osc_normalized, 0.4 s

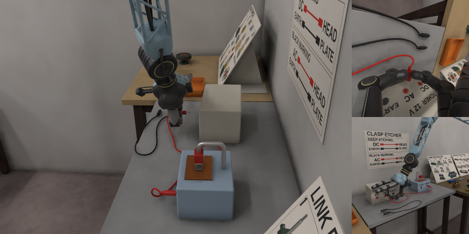R 654 323 51, 26 50 -83, 22 80 56, 4, tips 0 -17 158, 30 126 156, 0 10 161, -30 126 155. Camera 502 -650 547, 13 88 -46, 99 -17 -5

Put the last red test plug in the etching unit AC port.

[0.016, 0.005, -0.017, 0.074, 0.036, -0.037, 1.00, 0.000, 0.000, 0.000, 0.000, 0.000, 0.000, 0.000, 0.000, 0.000, 0.000, 0.000, 0.000]
